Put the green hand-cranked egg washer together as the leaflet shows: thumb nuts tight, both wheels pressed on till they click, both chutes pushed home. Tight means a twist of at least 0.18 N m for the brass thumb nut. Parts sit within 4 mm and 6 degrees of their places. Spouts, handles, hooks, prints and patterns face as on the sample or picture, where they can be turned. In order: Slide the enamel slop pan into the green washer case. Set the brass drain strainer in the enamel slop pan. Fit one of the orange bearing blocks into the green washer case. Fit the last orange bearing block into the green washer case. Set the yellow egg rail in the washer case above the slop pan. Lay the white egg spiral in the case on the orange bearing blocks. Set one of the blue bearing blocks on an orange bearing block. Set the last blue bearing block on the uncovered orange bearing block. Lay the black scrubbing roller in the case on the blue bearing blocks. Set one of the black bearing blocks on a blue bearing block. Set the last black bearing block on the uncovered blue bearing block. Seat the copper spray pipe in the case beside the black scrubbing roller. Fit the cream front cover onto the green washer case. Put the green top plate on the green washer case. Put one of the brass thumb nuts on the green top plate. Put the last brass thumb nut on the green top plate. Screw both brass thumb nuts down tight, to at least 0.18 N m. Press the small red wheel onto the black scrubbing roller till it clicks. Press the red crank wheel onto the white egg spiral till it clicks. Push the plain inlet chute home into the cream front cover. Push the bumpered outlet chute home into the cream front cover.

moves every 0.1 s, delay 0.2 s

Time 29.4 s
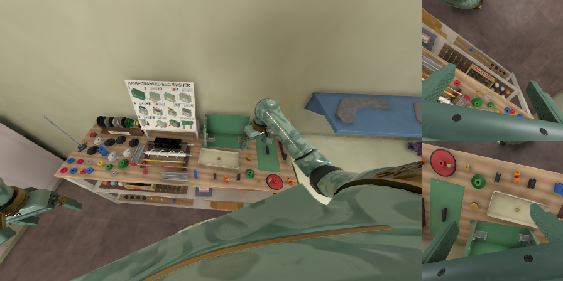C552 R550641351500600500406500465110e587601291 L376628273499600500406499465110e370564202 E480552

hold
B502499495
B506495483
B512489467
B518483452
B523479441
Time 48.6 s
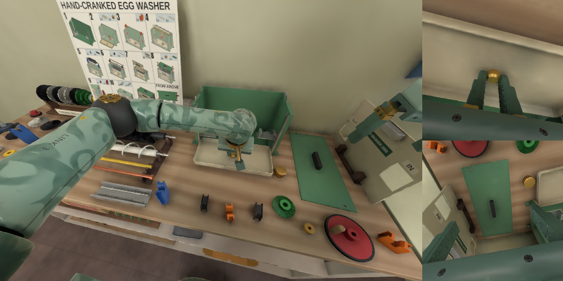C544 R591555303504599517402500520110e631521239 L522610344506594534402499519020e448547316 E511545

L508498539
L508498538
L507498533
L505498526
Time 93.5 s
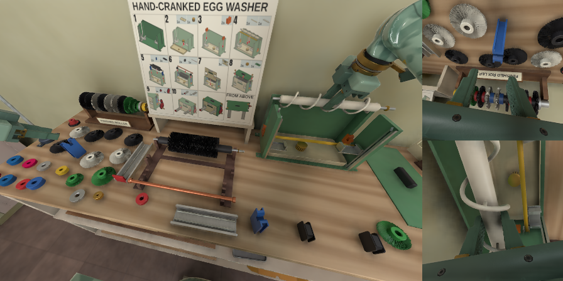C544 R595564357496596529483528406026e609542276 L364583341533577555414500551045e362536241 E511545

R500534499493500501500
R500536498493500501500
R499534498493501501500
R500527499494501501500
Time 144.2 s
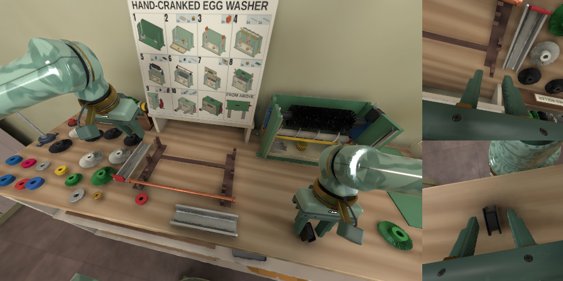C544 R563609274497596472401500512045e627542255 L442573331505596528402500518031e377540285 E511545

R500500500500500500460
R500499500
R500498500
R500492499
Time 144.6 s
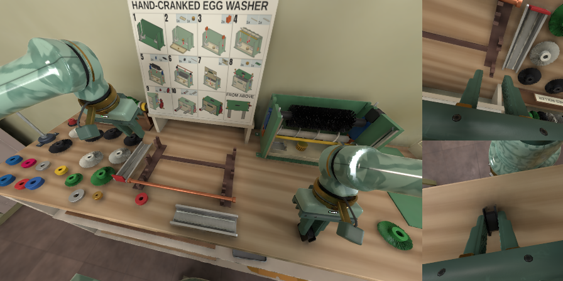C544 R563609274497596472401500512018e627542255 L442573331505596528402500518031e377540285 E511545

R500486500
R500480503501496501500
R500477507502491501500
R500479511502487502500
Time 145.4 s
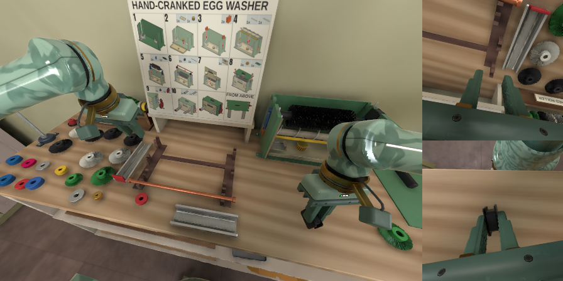C544 R563597280499597476400497491018e626536256 L442573331505596528402500518031e377540285 E511545

R500486517504482503500
R500486517504481503500
R500486517504481502500
R499486517504482502500
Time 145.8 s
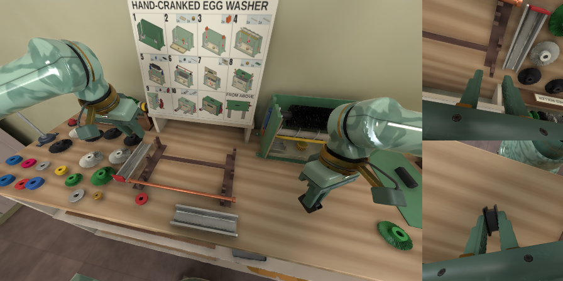C544 R563591287500598480407493464018e624534259 L442573331505596528402500518031e377540285 E511545

R499486517503482502500
R500486517503481502500
R500486518503481502500
R500486517503482502500
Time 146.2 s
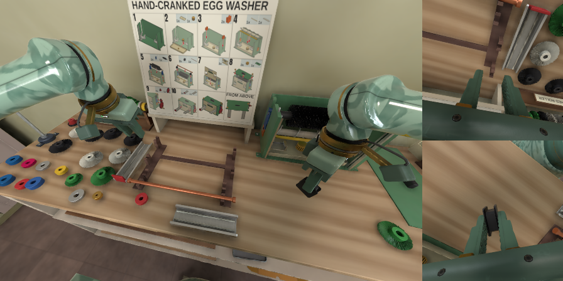C544 R563585295502599485420493440018e622533262 L442573331505596528402500518031e377540285 E511545

R500486517503482502500
R500486517504481501500
R500486517504481501500
R500486517503482501500
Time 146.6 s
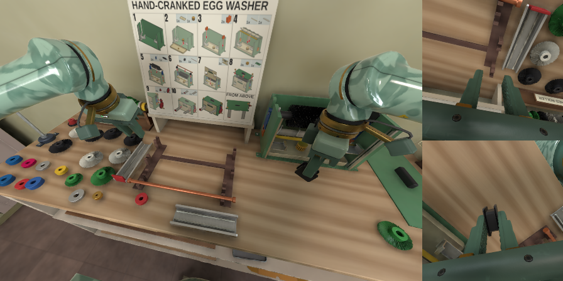C544 R563579303502599490440493420018e620532264 L442573331505596528402500518031e377540285 E511545

R500486517503482500500
R499486517503481500500
R499486517503481500500
R500486517503481500500
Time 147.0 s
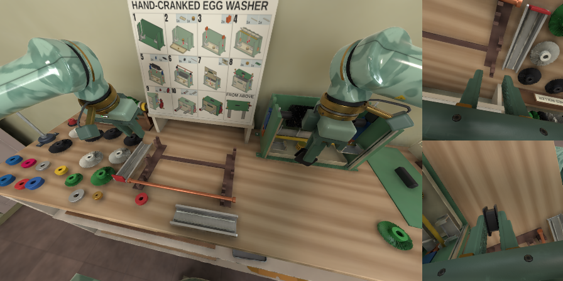C544 R563573310503600495465497406018e617531268 L442573331505596528402500518031e377540285 E511545

R500486517504482499500e492503508
R500486517504482499500
R499486517503481499500
R499487517503481499500e492495507
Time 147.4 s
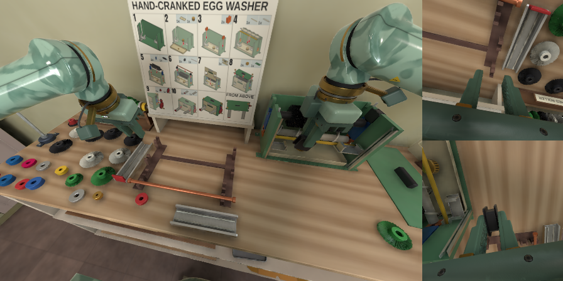C544 R563568318504600501492501400018e614532271 L442574332505596528402500518031e377540285 E511545

R499488518503482499500e492493506
R499488518503482499500
R499488518503481498500e491496507
R499489518503481498500e490498508
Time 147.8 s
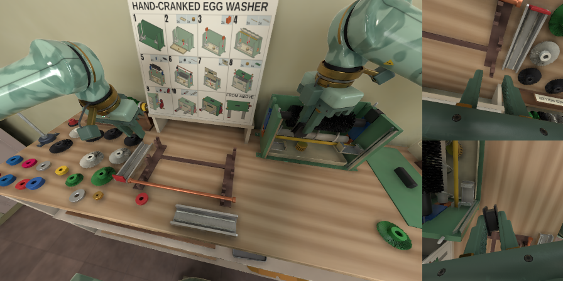C544 R562563326504600505520504402018e610530275 L442574332505596528402500518031e377540286 E511545

R498490519503481498500e490496507
R497491519503481498500e489498508
R498491519504482497500e488500509
R498492520503482497500
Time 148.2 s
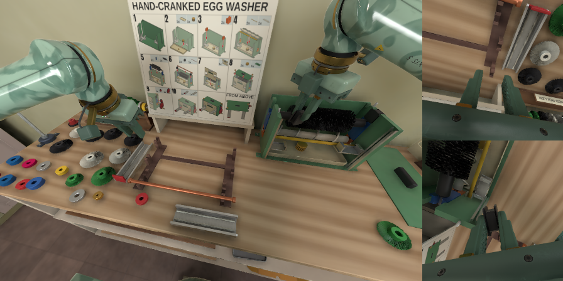C544 R562558334505599510547507412018e606529278 L442574332505596528402500518031e377540285 E511545

R497492520503481497500
R497494520503481496500e486501509
R496495521503482496500e485501509
R496495521503482496500
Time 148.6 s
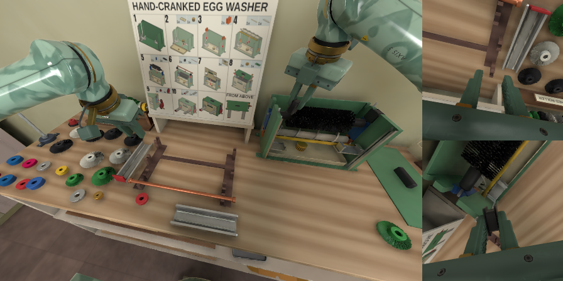C544 R560555343505599515570507428018e600530282 L442574332505596528402500518031e377540286 E511545

R496496521503482496500
R496495522503481496500
R496495521503481496500
R496496520504483496500
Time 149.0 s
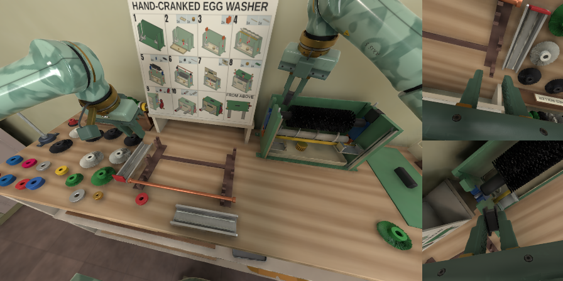C544 R559553352506598520586505450018e593531286 L442574332505596528402499518031e377540285 E511545

R496498519504484496500
R497503516502486497500
R497507512502489498500
R499510507502494498500
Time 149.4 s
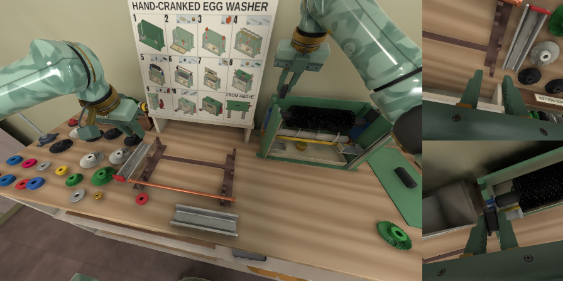C544 R557552361506597526596501473018e584534290 L442574332505596528402499518031e377540285 E511545

R500510503501498499500
R500506500
hold
hold
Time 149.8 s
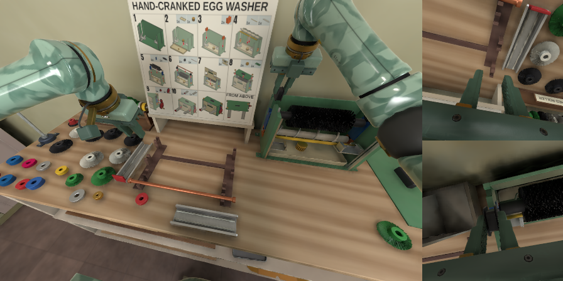C544 R557556364506596527598500481018e581537291 L442574332505596528402500518031e377540285 E511545

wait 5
R500502499500499500500
R500506499
R500509500
R500509500
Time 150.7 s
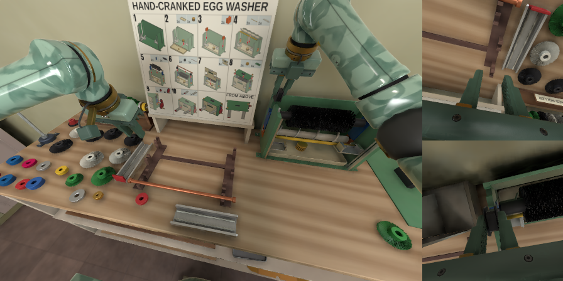C544 R557557364505596527598500482018e582538291 L442574332505596528402500518031e377540285 E511545

R500511499
R500513499
R500514499
R500514499
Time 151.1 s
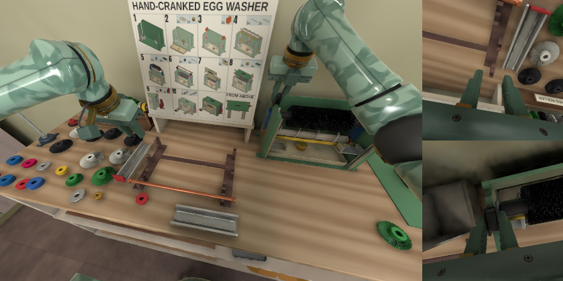C544 R557562364505596527598500482018e583541291 L442574332505596528402500518031e377540285 E511545

R500511499
R500507499
R500503500
hold
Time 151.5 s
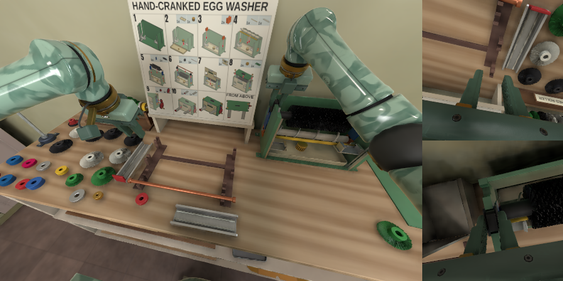C544 R556567363505596527598500482018e583545290 L442574332505596528402500518031e377540285 E511545

hold
R500499499
R500499499500500500513
hold
hold
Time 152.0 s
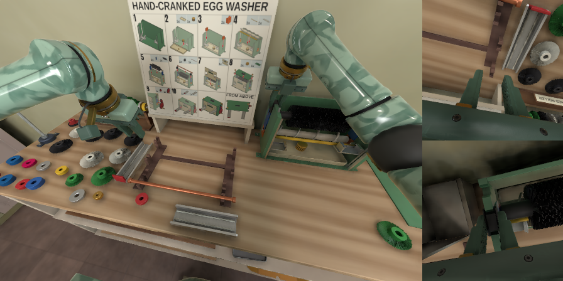C544 R556568364505596527598500482018e583546290 L442574332505596528402500518031e377540285 E511545

hold
R500498499
R500493499
R500486499
R499477496501501500500
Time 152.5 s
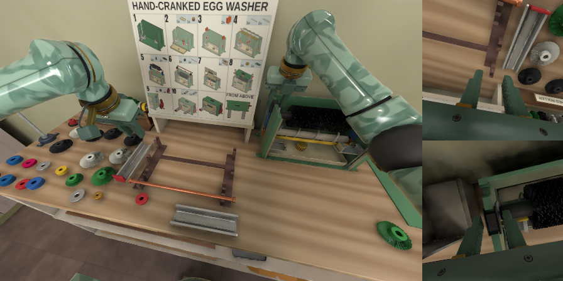C544 R556568363505596527598500482031e583546290 L442574332505596528402500518031e377540285 E511545

R498472491501504501500
R495474480502509502500
R490482470504513504500
R482494466504515505500
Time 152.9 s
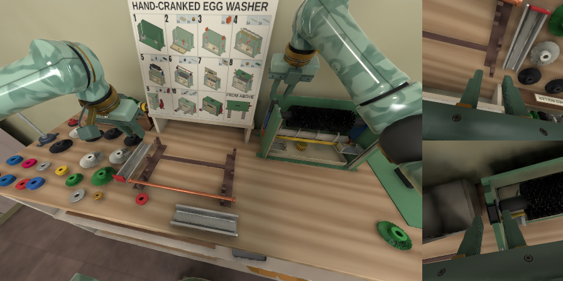C544 R556558361506596528597501478031e584540290 L442574332505596528402500518031e377540285 E511545

R474504467504516506511
R468512470503517507500
R465516471503517508500
R464518473504516508500e498505501
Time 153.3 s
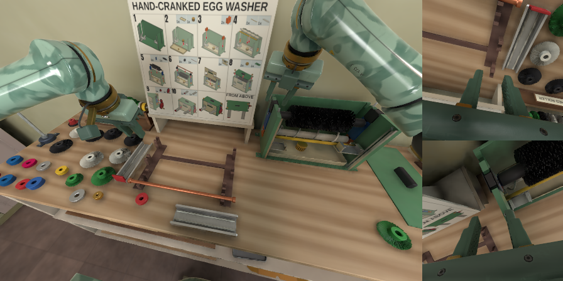C544 R547557348506594534590510457042e593537287 L442574332505596528402500518031e377540285 E511545

R463520473504516508500e494506503
R462520474504516508500e492504504
R462520474504516508500e487501506
R462520474504516508500
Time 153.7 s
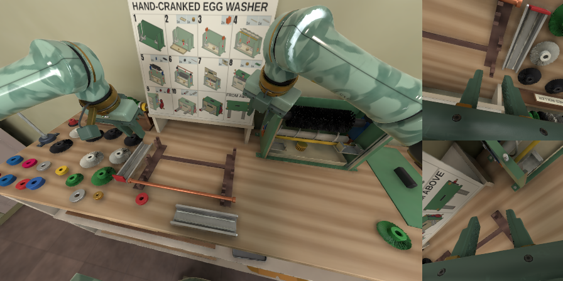C544 R532565336504592539575523438042e593539287 L442574332505596528402500518031e377540286 E511545

R463520474504516508500
R463519474504516508500
R463519474504516508500
R463519474504517508500
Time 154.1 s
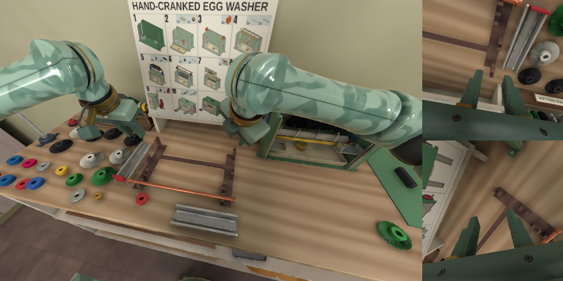C544 R516573325503590544555535424042e586538289 L442574332505596528402500518031e377540285 E511545

R464519474504517508500e464496508
R464519474504516508500e461497506
R464520474504516508500e458496504
R464519474504516508500e455495502
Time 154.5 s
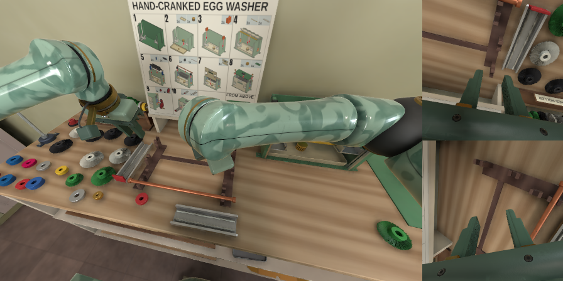C544 R501582314505587549531545416042e573535293 L442574332505596528402500518031e377540286 E511545

R464519475504516507500e452495499
R466518476504515507500e453496496
R469516477503514507500e458498494
R475514480503511506500e464501493
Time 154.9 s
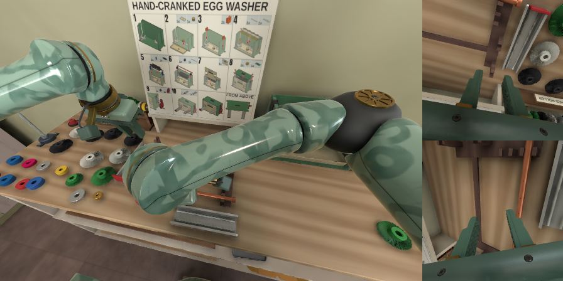C544 R485590304508585553506553415042e553533294 L442574332505596528402499518031e377540285 E511545

R480511485502509505500e472503493
R486507490501506503500e483514496
R491505493501504502500e492525499
R496502497e497519500
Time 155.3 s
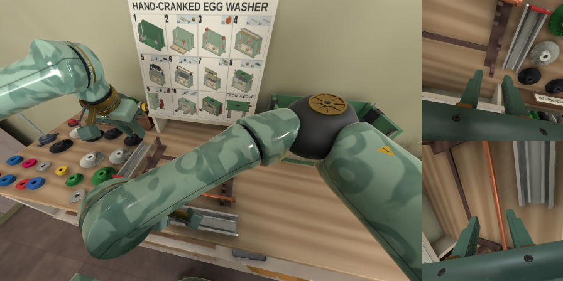C544 R475596297510583555488556418042e537533291 L442574332505596528402500518031e377540286 E511545

Re500508500
hold
hold
R501505503
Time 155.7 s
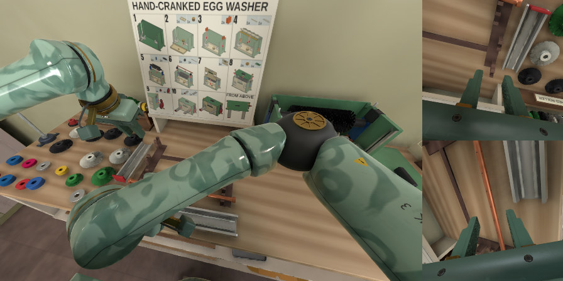C544 R474597295510583555485556419042e535540291 L442574332505596528402500518031e377540285 E511545

R501511508500501500500
R502516511
R502518512
R502517511
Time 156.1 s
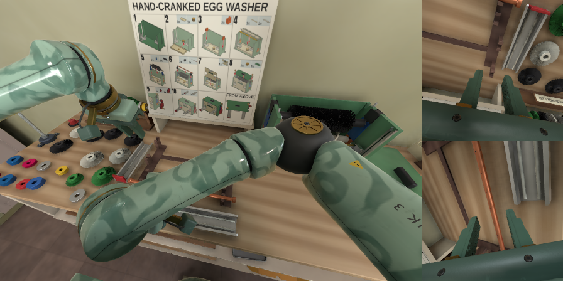C544 R474600298511583555485556419042e536542291 L442574332505596528402500518031e377540285 E511545

R502514509
R502510507
R501507505
hold
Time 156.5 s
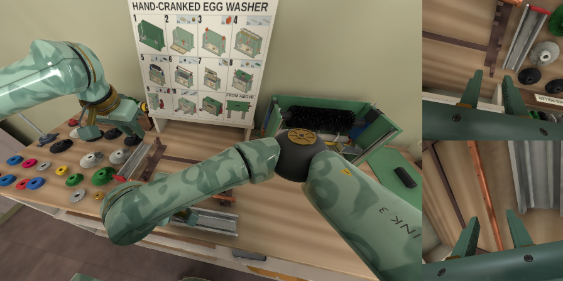C544 R475607302511583555485556419042e538549291 L442574332505596528402500518031e377540286 E511545

R500501500
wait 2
R499499500
R498499501
R498499500
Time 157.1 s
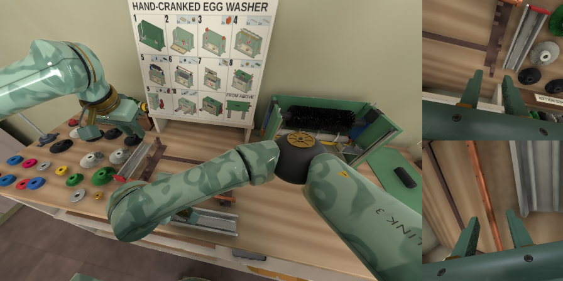C544 R475609303511583555485556419042e538551291 L442574332505596528402500518031e377540285 E511545

R499499500500500501500
hold
hold
R500500499500500500460
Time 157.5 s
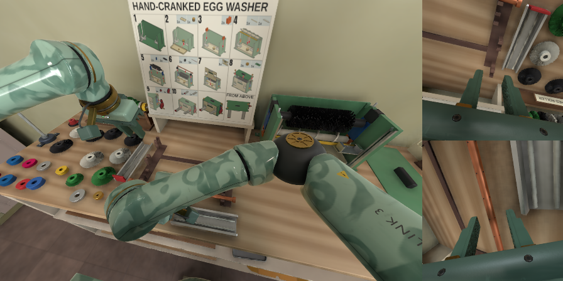C544 R474608303510583555485556419042e538551291 L442574332505596528402500518031e377540286 E511545

R500500499500500500460
R500500499500500500460
hold
R500498500
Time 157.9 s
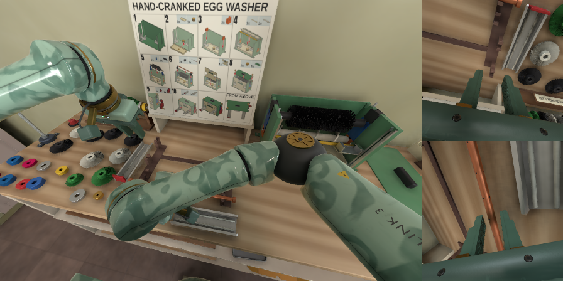C544 R474609303510583555485556419011e538551291 L442574332505596528402500518031e377540286 E511545

R500493500
R502486500e503494502
R508479502
R516475505501500499500
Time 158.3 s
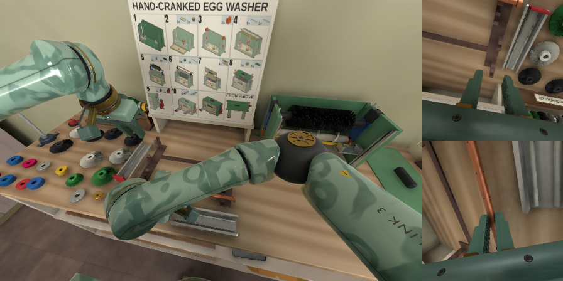C544 R474607303510583555484556418010e538550291 L442574332505596528402500518031e377540285 E511545

R528475509502500499500
R538478512503500499500
R545480514503500499500e545488505
R548480515503500499500
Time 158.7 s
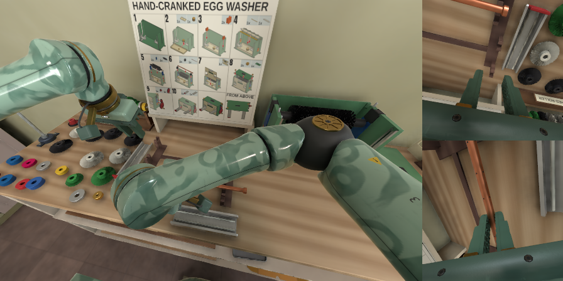C544 R483597306510582557485557420010e545544293 L442574332505596528402500518031e377540285 E511545

R549479515504500499500
R549479515504501499500
R549479515503501499500e550494491
R549478516503500499500e551498487
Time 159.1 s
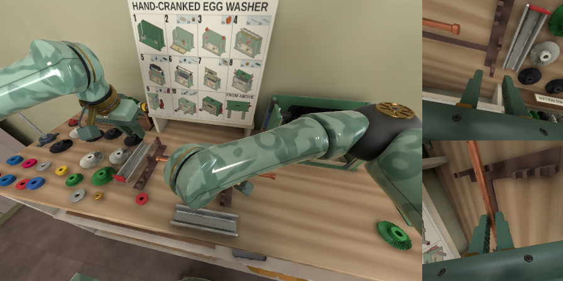C544 R503589313510579561486561422010e565539294 L442574332505596528402500518031e377540285 E511545

R549479516504500499500e550500484
R549479516504501499500e548500481
R548479515504501499500e546502478
R548478515504501499500e544504475
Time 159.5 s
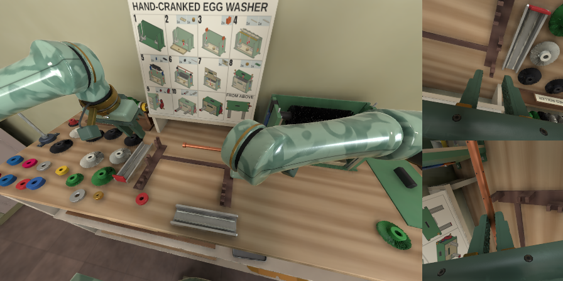C544 R523580320511576564486565425010e587537289 L442574332505596528402500518031e377540285 E511545

R548478515504500499500
R548479515503500499500
R548479515504501499500
R548479515504501499500
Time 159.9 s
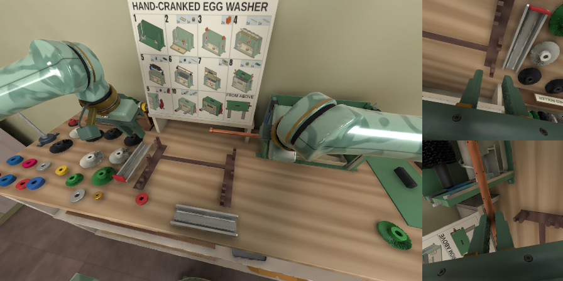C544 R544571326511573568487569429010e606539278 L442574332505596528402500518031e377540285 E511545

R548478515504500499500
R549478515504500499500
R548479515504501499500
R548479517504501499500
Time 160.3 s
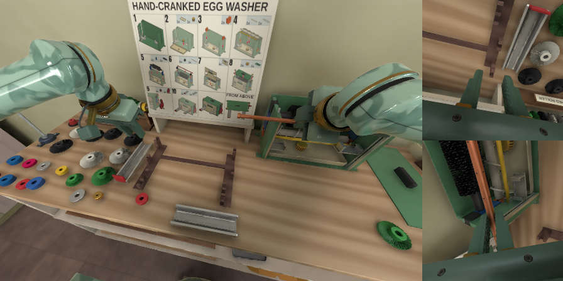C544 R564562333512569571488572432010e620541265 L442574332505596528402500518031e377540285 E511545

R546481520504500499500
R545484525504500499500
R539489533504501499500
R531496539504501499500
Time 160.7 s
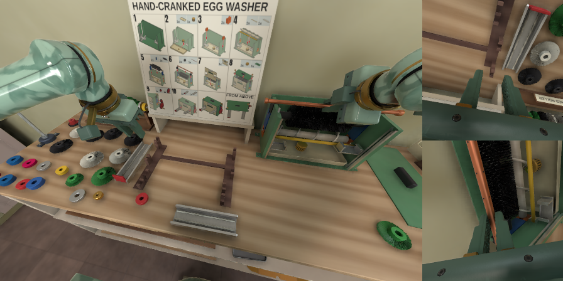C544 R584554342513565575488576436010e627542255 L442574332505596528402500518031e377540285 E511545

R520503543504500499500
R511508542504500499500
R505513533
R502516523502500500500
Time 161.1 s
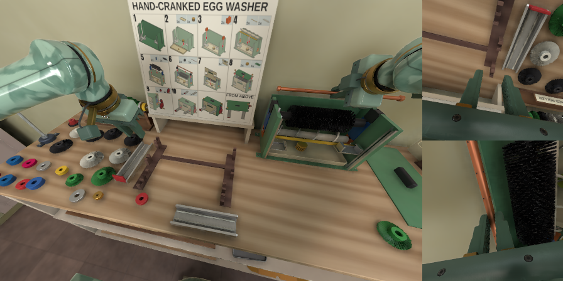C544 R597554359514561578489579440010e626544257 L442574332505596528402499518031e377540285 E511545

R500515512502500500500
R499512504
R498507500
hold
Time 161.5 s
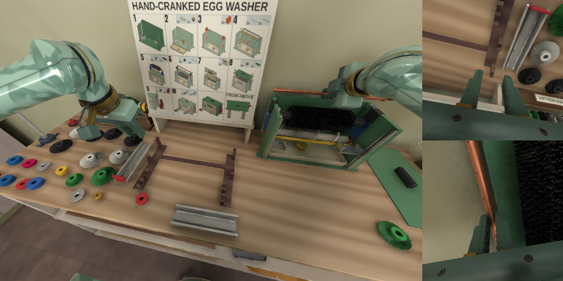C544 R598560367514559579489581442010e622548262 L442574332505596528402500518031e377540285 E511545

hold
hold
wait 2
R499502499
R499505499
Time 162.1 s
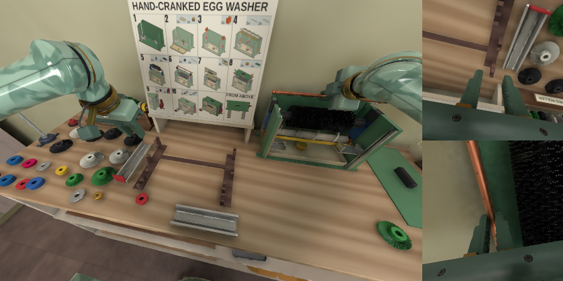C544 R598561367514559579489581442010e622549262 L442574332505596528402500518031e377540285 E511545

R499507499
R500508499
R500508499500500499500
R500506499
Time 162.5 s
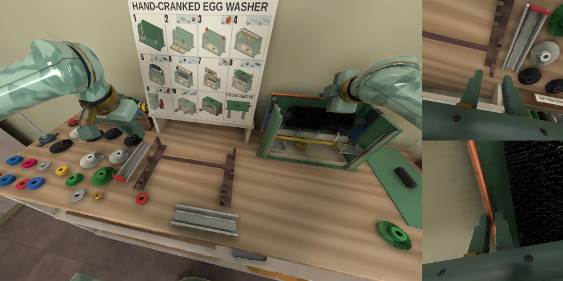C544 R598564367514559579489581442010e622550262 L442574332505596528402500518031e377540285 E511545

R500504499
hold
hold
hold
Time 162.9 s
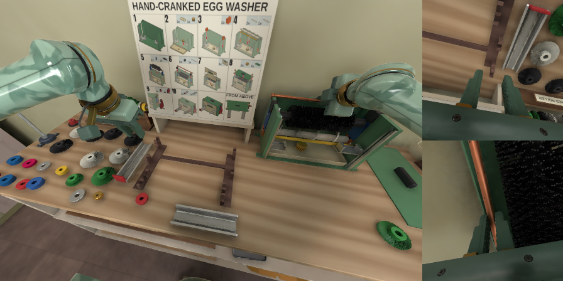C544 R598566367515559580488581442011e622552261 L442574332505596528402500518031e377540286 E511545

R500500499500499499510
R500500499500499499506
hold
hold
R499497497
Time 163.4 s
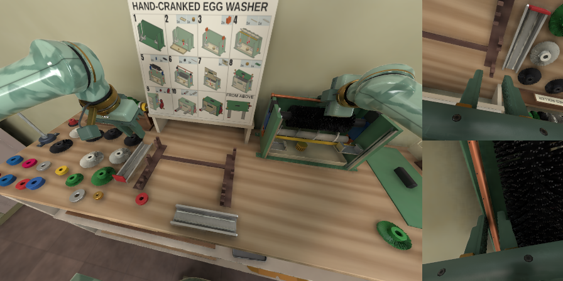C544 R598566367514559580489581442017e622552261 L442574332505596528402500518031e377540285 E511545

R498493492
R497490483499500500500
R496489475497500500500
R495493466493500501500
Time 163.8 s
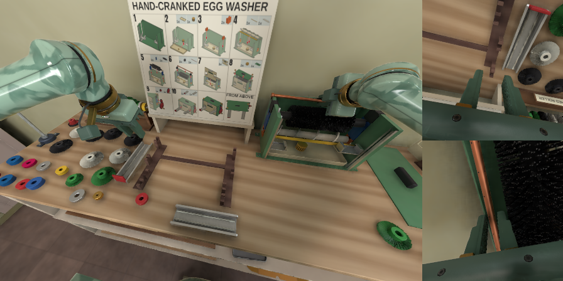C544 R597565365514559580489581442017e623551260 L442574332505596528402500518031e377540285 E511545

R493500456488500502500
R492506448485500503500
R492509445483500503500
R493512443481500504500
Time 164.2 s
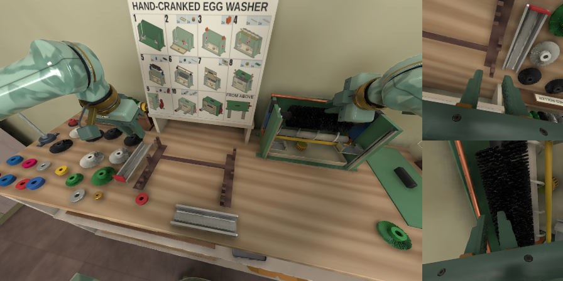C544 R595563349513568572488573433017e627548254 L442574332505596528402500518031e377540285 E511545

R493513443481500504500
R494513445482500503500
R495513447483500503500
R496513454484500503500
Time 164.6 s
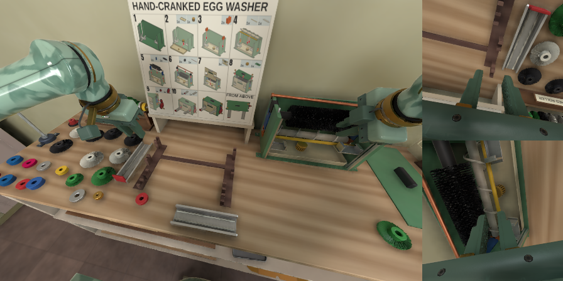C544 R592568326510584553485554417017e631543245 L442574332505596528402500518031e377540285 E511545

R496511462487500503500
R497508471490500502500
R498505480493500501500
R499503488496500501500
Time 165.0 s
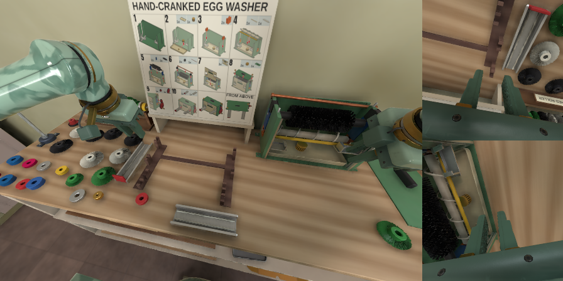C544 R590573308507593535483536408017e634541238 L442574332505596528402500518031e377540285 E511545

R499501494498500501500
hold
hold
hold
